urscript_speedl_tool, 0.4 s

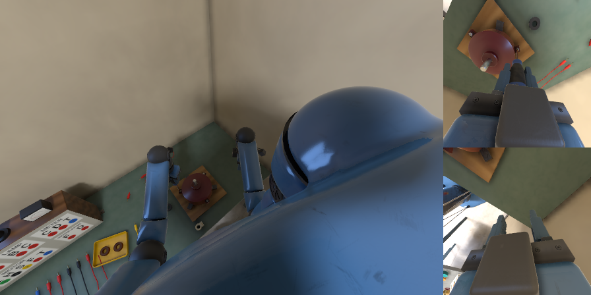R 96 751 417, 0 100 0, 4 0 100, 52. L -230 742 319, 0 100 0, -98 0 21, 30. Base. Camera 951, 0 83 56, 100 0 0

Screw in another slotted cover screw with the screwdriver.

speedl(in_tool([0.000, 0.000, 0.000, 0.00, 0.00, 0.00]), a=5) # right
rq_move(113) # right
speedl(in_tool([0.000, 0.000, 0.000, 0.00, 0.00, 2.19]), a=5) # left
rq_move(200) # left
set_base([0.000, 0.000, 0.000])
